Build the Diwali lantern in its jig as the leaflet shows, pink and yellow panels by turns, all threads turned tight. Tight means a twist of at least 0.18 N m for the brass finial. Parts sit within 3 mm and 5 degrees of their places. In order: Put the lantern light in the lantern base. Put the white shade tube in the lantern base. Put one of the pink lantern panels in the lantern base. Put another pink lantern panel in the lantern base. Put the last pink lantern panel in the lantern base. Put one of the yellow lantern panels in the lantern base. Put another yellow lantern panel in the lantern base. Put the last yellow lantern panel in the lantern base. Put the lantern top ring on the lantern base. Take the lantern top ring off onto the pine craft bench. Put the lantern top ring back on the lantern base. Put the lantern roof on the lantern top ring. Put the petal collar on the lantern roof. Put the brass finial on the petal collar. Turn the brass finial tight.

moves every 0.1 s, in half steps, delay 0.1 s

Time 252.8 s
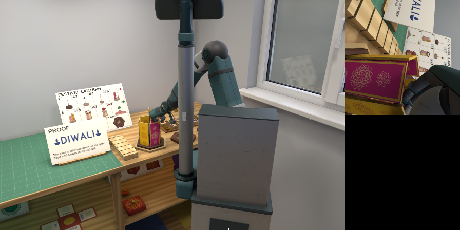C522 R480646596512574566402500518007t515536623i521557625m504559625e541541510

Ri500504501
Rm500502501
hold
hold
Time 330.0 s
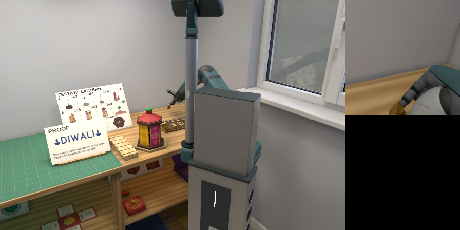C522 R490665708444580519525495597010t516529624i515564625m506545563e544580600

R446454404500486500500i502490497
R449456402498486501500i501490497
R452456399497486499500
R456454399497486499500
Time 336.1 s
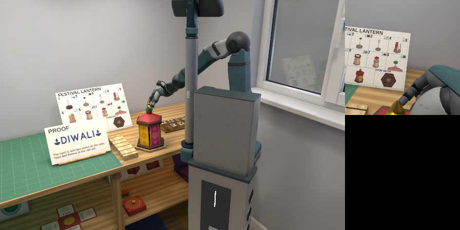C522 R467624597444582486470496595022t516521624i515573625m506543574e567535534

R497496499516478479500
R495498498515476477500
R495498498515474477500
R495498498518474478500
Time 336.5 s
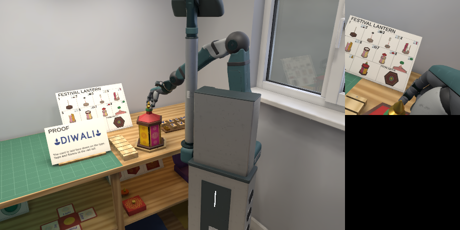C522 R467624597458590487455492589022t516521624i515573625m506543574e566535534

R495498498516472479500
R496498497516472479500
R495496498516472479500
R496498497514472479500
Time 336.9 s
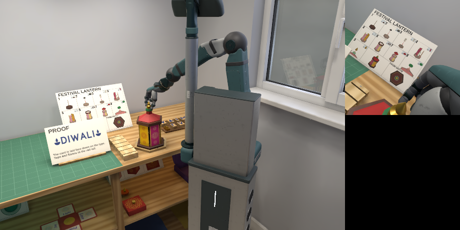C522 R467623597477597493436491576022t516521624i515573625m506543574e564536536

R495498498514472479500
R495500498513474482500
R496500497512476483500
R498498496509482487500
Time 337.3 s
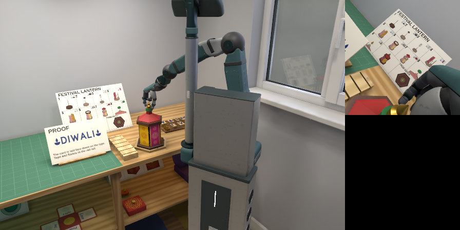C522 R466623597491600499423494563022t516521624i515573625m506543574e562536537

R499498498505488493500
hold
hold
Rt500505500i500496500
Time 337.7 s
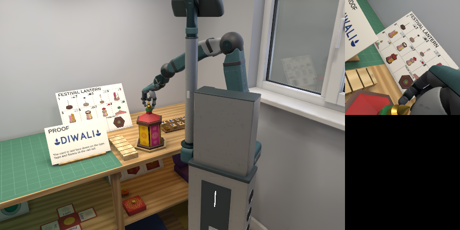C522 R466623597497600502417496555022t516521624i515573625m506543574e561536537

hold
Ri500496500
Rt500504500i500496500
Rt499504500i500496500
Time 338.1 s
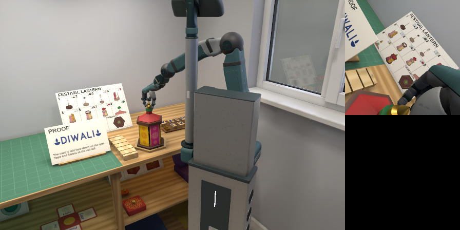C522 R466623597497600502417496556016t516526624i515569625m506543574e561536537

Rt499504500i500496500
Rt500501500i500496500
Ri500499500
Rt500505499i500496499m500500499
Rt501509498i501493498m500500497
Rt500511497i501491497
Rt501510497m500500497
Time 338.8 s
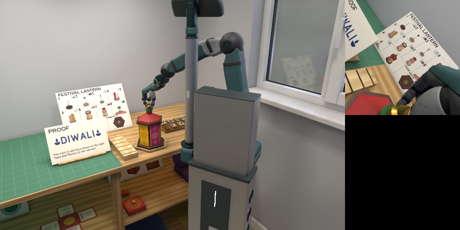C522 R466623597497600502417496556010t515529624i515565625m506544572e561536537

Rt501510497i501490497m500500497
Rm500500497
Ri501491498m500500497
hold
Rm500500497
hold
Rm500500497
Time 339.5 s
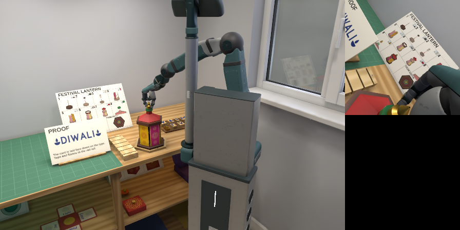C522 R466623597497600502417496556009t515530624i515565625m507544567e561536537

hold
hold
Rm500501498
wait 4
Rt501505499i501495499m500500501
Rt500496500i500504500m500500502
Rt498495500i501505500m500500503
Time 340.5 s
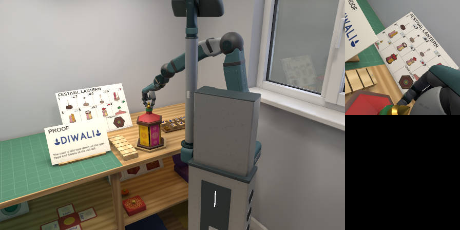C522 R466623597497600502417496556011t515529624i515565625m507545563e561536537

Rt493497500i506503500m500500503
Rt487502500i512498500
Rt486507500i514494500m500500502
Rt490508500i510492500
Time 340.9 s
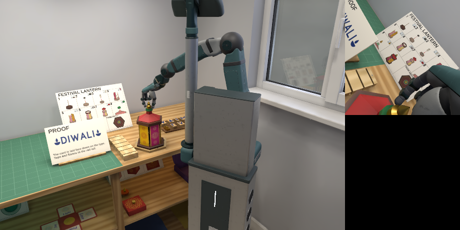C522 R466623597497600502417496556014t506527624i524567625m507545566e561536537

Rt498509500i502492499m500500502
Rt506511499i496489498
Rt509512499i493488497
Rt510507500i495492498
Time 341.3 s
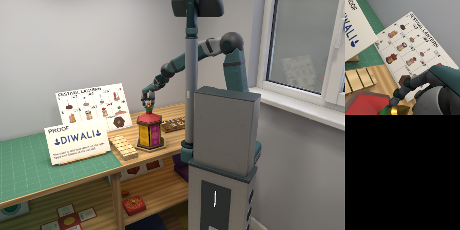C522 R466623597497600502417496556000t501536624i529558625m507545568e561536537

Rt510506499i495493497
Ri495493497m500500501
Rt511507498i495493497
Rt511508497i494493496
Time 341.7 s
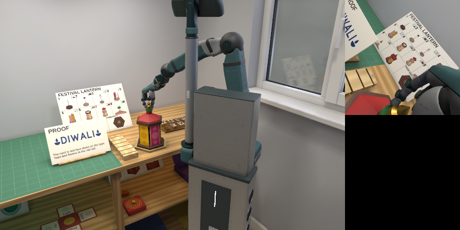C522 R466623597497600502417496556004t504534625i526560625m507545569e561536537

Rt511509497i494492497
Rt511510496i494491496
Rt510511497
Ri498490497
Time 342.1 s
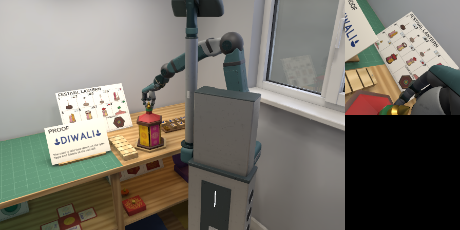C522 R466623597497600502417496556009t512530624i517563625m507545569e561536537

Rt504499500i498502500
Rt502496499i498505500
Rt501495500i499505500
Rt496497500i504503500
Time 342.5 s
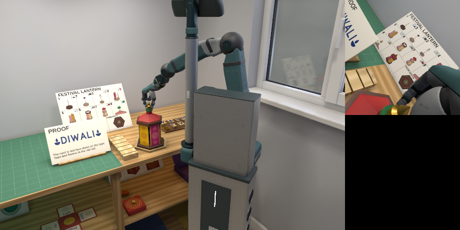C522 R466623597497600502417496556013t515528624i515567625m507545569e561536537

Rt490501500i510499500
Rt486505500i514495500
Rt487507500i512493500
Rt494508499i505492499
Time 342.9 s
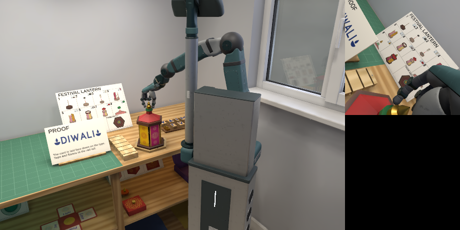C522 R466623597497600502417496556012t503528624i527566625m507545569e561536537

Rt503511499i498490498
Rt509512499i494488497
Rt511508500
R500500500i495493498
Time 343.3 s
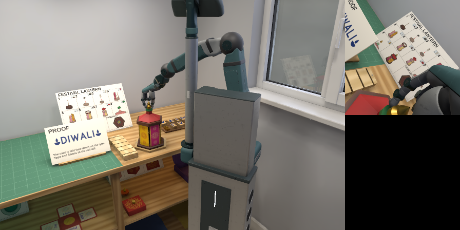C522 R466623597497600502417496556001t502536624i528558625m507545569e561536537

Rt510506499
Rt510507498i494493497
Rt511507498i494493497
Rt511508497i493493496
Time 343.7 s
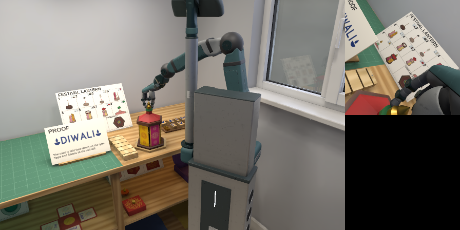C522 R466623597497600502417496556005t505533624i525560625m507545569e561536537

Rt512509497i494492497
Ri495491497
Rt510511497i497490497
Rt505500500i497501500
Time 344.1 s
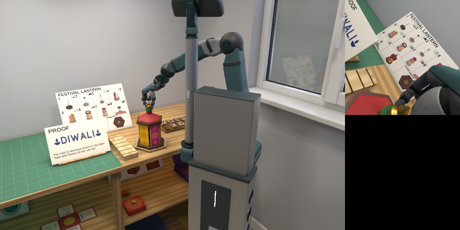C522 R466623597497600502417496556009t512530625i517564625m507545569e561536537

Rt503497500i498504500
Rt501496499i499505499
Rt498497499i502504499
Rt492499500i507501500
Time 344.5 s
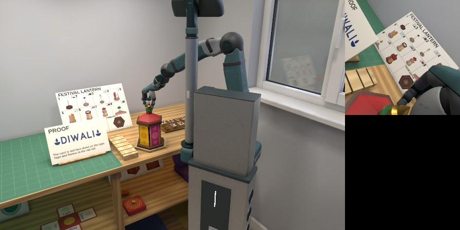C522 R466623597497600502417496556014t515527624i515568625m507545569e561536537

Rt487503500i513497500
Rt486507500i513493500
Rt491508500i508492500
Rt500510499i501491499
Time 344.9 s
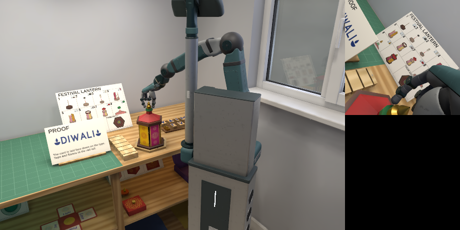C522 R466623597497600502417496556010t500530624i529564625m507545569e561536537

Rt507512499i495489498
Rt510512499i494489497
Rt510507500i495492498
Rt510506499i495493497
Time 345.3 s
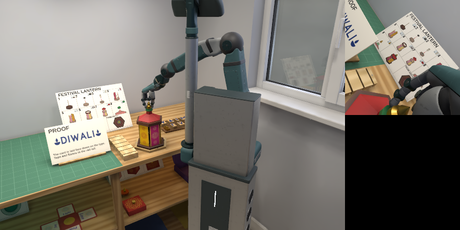C522 R466623597497600502417496556001t502536624i528558625m507545569e561536537

Rt511506498i495493497
Rt511507498i494493497
Rt511508497i494493496
Rt512509497i494492496
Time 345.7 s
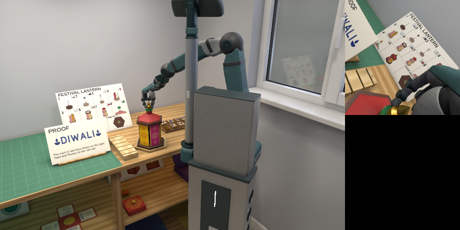C522 R466623597497600502417496556005t505533624i524561625m507545569e561536537

Rt512510497i495491497
Ri496490497
Rt509512496
Rt503498500i497502500
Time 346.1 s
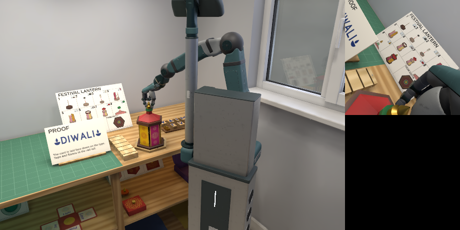C522 R466623597497600502417496556010t513530624i516564625m507545569e561536537

Rt502496500i499505500
Rt500496500i500505500
Rt495498500i505503500
Rt489502500i511498500
